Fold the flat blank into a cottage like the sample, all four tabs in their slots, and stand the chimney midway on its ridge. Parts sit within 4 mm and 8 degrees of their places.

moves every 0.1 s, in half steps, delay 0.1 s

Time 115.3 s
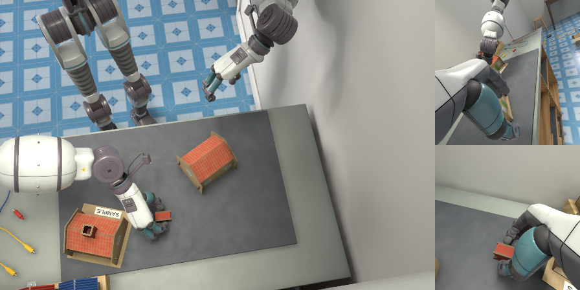C569 R469816315542591506515500401034t521530653i530585654m506584654e333728332 L511779404484598488577520561069t521487653i529397654m506397654e540756532

R508428510485486505500t500504500i500496500m500495500e500458490
R515426521472474512500t500504500i500496500e508456488
R520432528465466516500t500504500i500496500m500495500e516460488
R523440532461464517500t500504500i500496500m500495500e518462488
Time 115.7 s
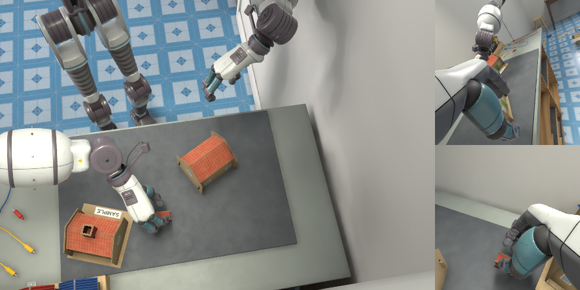C569 R470803316538592500524490403025t522534653i530580654m506578654e333721330 L511779404484598488577520561069t521487653i529397654m506397654e540756532

R523444532461462517500t500504500i500496500m500495500e518462490
R521446532461462517500t500504500i500496500m500495500e516460490
R521446532460462515500t500504500i500496500m500495500e517460492
R522454534460462515500t500504500i500496500m500495500e519462492
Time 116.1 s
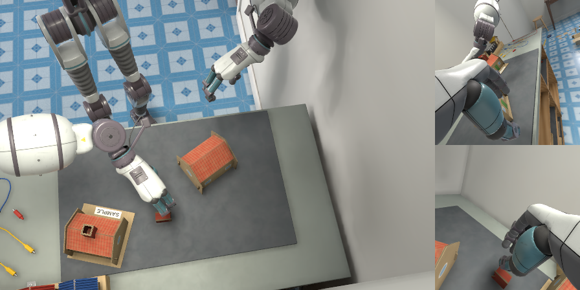C569 R474790322529594481551468420015t522539653i529575654m506572654e337713328 L511779404484598488577520561069t521487653i529397654m506397654e540756532

R522464536461462517500t499504500i500496500m500495500e523466493
R524472538461462517500t499504500i500496500m500495500e525470495
R527480539460462515500t500504500i500495500e527472494
R527488541460460515500t500504500i500495500
